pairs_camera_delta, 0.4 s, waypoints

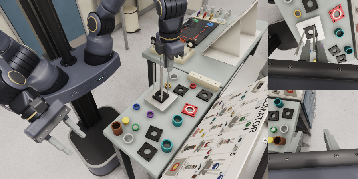R -170 151 508, 64 71 30, -46 67 -58, 48. L 127 -86 670, 9 69 72, 37 65 -66, 12. Base. Camera 630, -9 -69 -72

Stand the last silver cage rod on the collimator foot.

R: position x=+0 y=+0 z=+0 | L: position x=+0 y=+0 z=+0 rotation rx=-4.9 ry=-35.8 rz=-37.5 | base forward=+0 left=+0 turn_left=+0.0
